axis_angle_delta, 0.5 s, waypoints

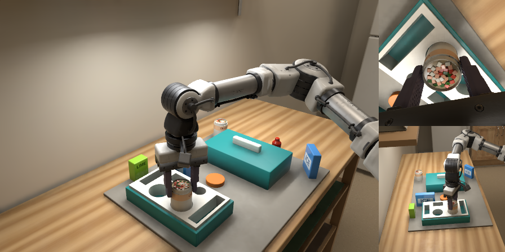R 655 214 968, 0 0 -100, 42 91 0, 51. Base. Camera 229 606 1413, 64 -63 -43, -69 -72 1

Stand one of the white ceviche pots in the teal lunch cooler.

position: 0.0 0.0 -3.1; rotation: 0.70 -0.62 0.36 0.1; gripper: 4.8
base: 0.0 0.0 0.0
